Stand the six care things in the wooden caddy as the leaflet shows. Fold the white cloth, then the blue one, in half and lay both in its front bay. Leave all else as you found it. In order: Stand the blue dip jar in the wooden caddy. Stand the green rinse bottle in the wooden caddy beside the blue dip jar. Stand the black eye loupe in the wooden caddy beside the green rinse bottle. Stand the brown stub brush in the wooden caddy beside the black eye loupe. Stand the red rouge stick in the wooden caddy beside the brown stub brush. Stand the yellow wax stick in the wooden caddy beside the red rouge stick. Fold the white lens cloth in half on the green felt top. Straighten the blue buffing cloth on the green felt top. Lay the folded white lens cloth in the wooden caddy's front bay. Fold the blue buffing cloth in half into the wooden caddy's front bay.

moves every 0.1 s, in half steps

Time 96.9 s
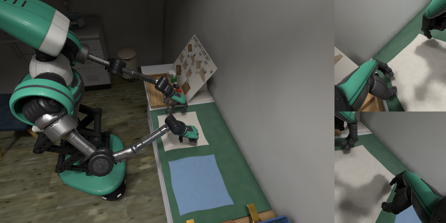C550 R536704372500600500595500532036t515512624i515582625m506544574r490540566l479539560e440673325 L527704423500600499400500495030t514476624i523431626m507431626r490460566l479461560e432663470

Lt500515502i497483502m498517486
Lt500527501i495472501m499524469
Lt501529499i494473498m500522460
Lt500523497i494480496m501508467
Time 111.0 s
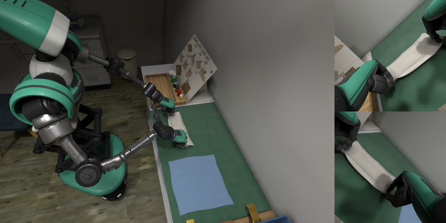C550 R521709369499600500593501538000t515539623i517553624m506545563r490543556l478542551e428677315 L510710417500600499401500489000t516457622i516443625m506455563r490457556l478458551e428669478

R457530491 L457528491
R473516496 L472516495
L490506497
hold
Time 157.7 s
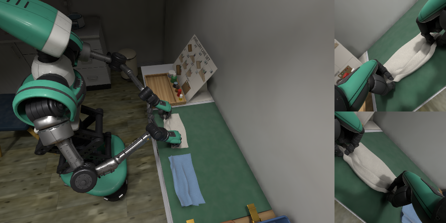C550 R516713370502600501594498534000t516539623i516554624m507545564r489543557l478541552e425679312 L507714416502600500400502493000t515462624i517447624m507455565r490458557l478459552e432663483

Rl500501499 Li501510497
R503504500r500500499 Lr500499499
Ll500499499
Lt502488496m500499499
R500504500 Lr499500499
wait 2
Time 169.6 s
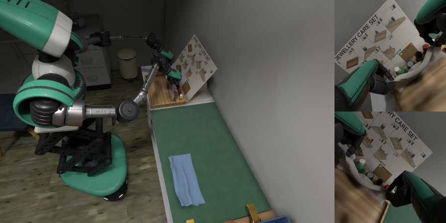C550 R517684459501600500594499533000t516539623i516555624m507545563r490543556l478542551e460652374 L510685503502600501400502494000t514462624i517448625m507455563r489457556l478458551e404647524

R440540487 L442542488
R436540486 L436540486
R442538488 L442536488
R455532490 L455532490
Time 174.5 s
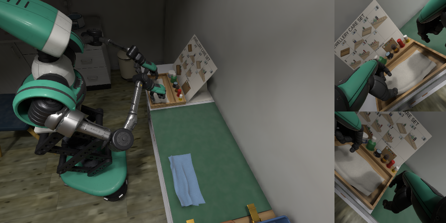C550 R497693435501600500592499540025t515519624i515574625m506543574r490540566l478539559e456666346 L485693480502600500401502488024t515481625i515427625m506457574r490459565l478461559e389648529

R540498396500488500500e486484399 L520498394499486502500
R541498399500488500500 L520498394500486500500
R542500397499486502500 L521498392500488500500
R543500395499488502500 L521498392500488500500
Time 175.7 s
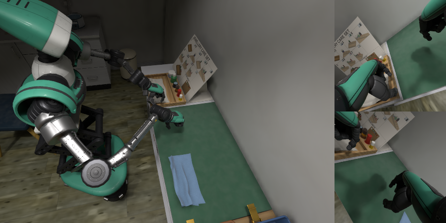C550 R517693387500600500582500557023t515520624i515574625m506543574r490540566l478539559e444656307 L495693430500600501405500467023t515480624i515427625m506457574r490460566l478461559e428662493

hold
hold
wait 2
B501497498
L500500500 B503488492
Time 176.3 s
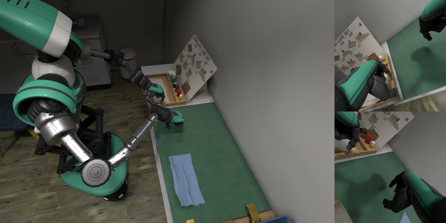C550 R517693387500600500582500557023t515520624i515574625m506543574r490540566l478539559e444656306 L495693430500600500405500468023t515480624i515427625m506457574r490460566l478461559e428662493

B505474483
B508460474
R502504487502500501500 B510449466
R501502491 B512440461
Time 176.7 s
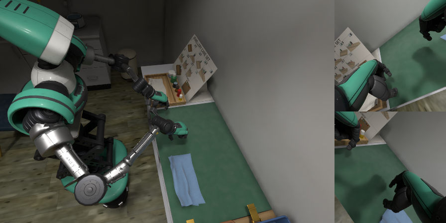C550 R521693364500600500586500552023t515520624i515574625m506543574r490540566l478539559e443656289 L502693409500600500403500474023t515480624i515427625m506457574r490460566l478461559e439662476

B512436458
B513435458
B512438459
B511444463
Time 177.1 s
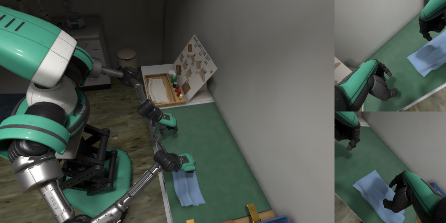C550 R525693323500600500591500541023t515520624i515574625m506543574r490540566l478539559e439656257 L511693369500600501401500485023t515480624i515427625m506457574r490460566l478461559e456662444

B509454469
B507466478
B504481487
hold
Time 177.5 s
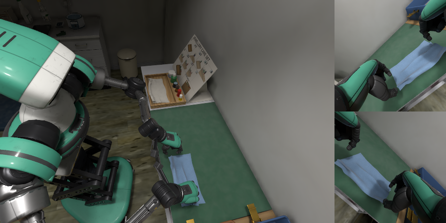C550 R525693298500600501594500535023t515520624i515574625m506543574r490540566l478539559e434656239 L514693345500600501400500492023t515480624i515427625m506457574r490460566l478461559e465662424

hold
hold
hold
hold
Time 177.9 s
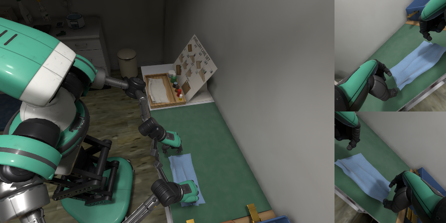C550 R525693299500600500594500535023t515520624i515574625m506543574r490540566l478539559e434656239 L514693347500600500400500492023t515480624i515427625m506457574r490460566l478461559e465662424

hold
hold
hold
R498518499 L498520499
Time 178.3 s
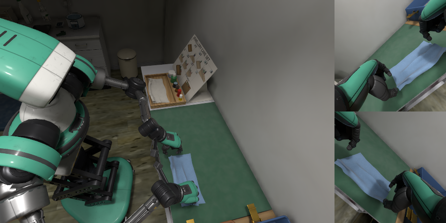C550 R525693299500600500594500535023t515520624i515574625m506543574r490540566l478539559e434656239 L514693346500600500400500492023t515480624i515427625m506457574r490460566l478461559e465662424

R496540495501500498500 L499542494500500497500
R495558494501502498500 L500560493500502497500
R495560494501502496500 L501562496498502496500
R495556497 L500560497
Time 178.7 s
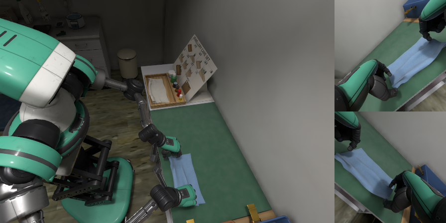C550 R524703298501600500594499534023t515520624i515574625m506543574r490540566l478539559e431658239 L514703345501600500400501493023t515480624i515427625m506457574r490460566l478461559e462666424

R497550498 L498554496500500497500
R498540499 L498542496
R498532499 L498534499
R498518499 L500518500e500500503
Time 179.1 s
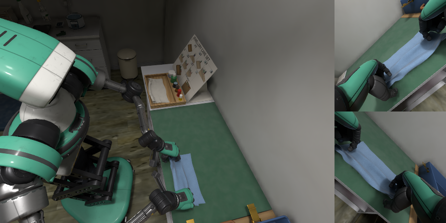C550 R524712298502600500594498534023t515520624i515574625m506543574r490540566l478539559e430661240 L514713345503600500400503493023t515480624i515427625m506457574r490460566l478461559e460669424

hold
hold
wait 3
L501498498
R501500498i500499500
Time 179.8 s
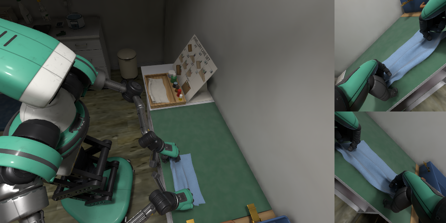C550 R524712298502600500594498534023t515520624i515574625m506543574r490540566l478539559e430661240 L514714345503600500400503493023t515480624i515427625m506457574r490460566l478461559e460669424

L501498498
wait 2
R500502500 L500500500
Rt500500501 L500504500
R500504500 L500506500
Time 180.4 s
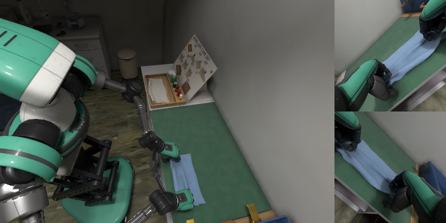C550 R524712298502600500594498534023t515520624i515573625m506543574r490540566l478539559e430661240 L514714345503600500400503493023t515480624i515427625m506457574r490460566l478461559e460669424

L501506498
R500506500 L500508500
Rt500499500
L500506500
hold
Lt501500500
Rt500499500
hold
Lt502499500
hold
Rt500503500i500498500 Lt501498500i500502500
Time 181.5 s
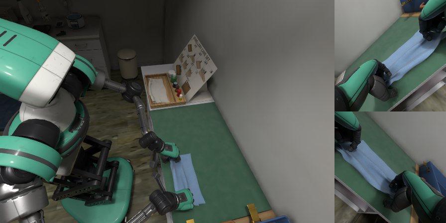C550 R524712298502600500594498534023t515520624i515573625m506543574r490540566l478539559e430662240 L514714345502600500400502493023t514480624i515427625m506457574r490460566l478461559e460669424

R502506501t500509500i500492500 L504504501500500500500t501492500i500508500
R506506502500500503500t500512500i500489500 L507504500t501489500i501512500
R508506503t500506499i500497499 L510504500t501488500
R509506504t502518495i502486496m500500498r500500498l500500498 L510504500500500503500t501496499i501505499
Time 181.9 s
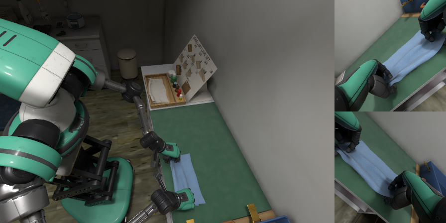C550 R525712298501600500594499534012t515527625i515565625m506543574r490540566l478539559e431662241 L516714345503600500400503493009t515470624i516436626m506457574r490460566l478461559e460669424

R508504503t503528490i504475490m500500497r500500497l501500497 L508504499t501486496i502516495m500500498r500499498l501500498
R508502503t504535485i505469486 L507504497t502475490i504526489m500500497r500500497
R508500503t503524490i504479490m500500497r500500497l501501497 L506502499t503469486i505530485m500500497l501500497
R507500505t503523489i504479490m500500497r500500497 L507500500t503476489i504522488m500500497r500500497
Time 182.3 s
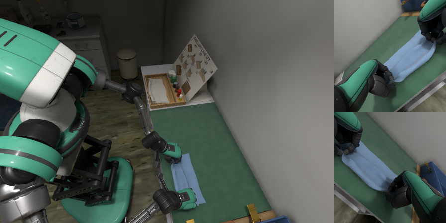C550 R526713299501600500594499534000t516540621i517554622m506543570r490540562l479540556e432662242 L517714344501600500400501493000t517461622i519447622m506457571r490460563l479461557e461669423

R507502505m500500497l501501498 L507502500t502478491i501520490m500500497r500500497l501500498
R507504505t502522490m500500497r500500497l500500498 L508502499t502480492i502518492m500500497r500500497l501499498
Rt502517493i503483493m500500497l500500498 Lt502484494i503515494m500500497r500500497l500500498
Rt501512496i502488496m500500497r500501497l500500498 Lt502489496i502511496m500500497l500500498
